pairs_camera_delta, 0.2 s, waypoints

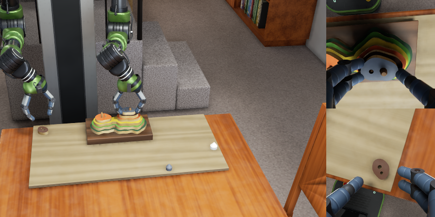R -472 21 1812, 10 95 30, -85 24 -48, 53, tips 0 -35 146, 12 34 147, -12 34 147. L -131 4 1813, -5 84 54, 100 3 4, 46, tips 0 31 145, 12 -32 146, -12 -32 146. Camera 1096, 4 -84 -54

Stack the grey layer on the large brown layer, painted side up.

R: position x=+0 y=+2 z=+1 rotation rx=+0.9 ry=-0.2 rz=+0.4 grip=-1 thumb thumb_x=+0 thumb_y=+0 thumb_z=+0 index index_x=+0 index_y=+0 index_z=+0 middle middle_x=+0 middle_y=-1 middle_z=+0 | L: position x=+1 y=+1 z=+0 grip=-15 thumb thumb_x=+0 thumb_y=-11 thumb_z=-2 index index_x=+0 index_y=+11 index_z=-2 middle middle_x=+0 middle_y=+10 middle_z=-2
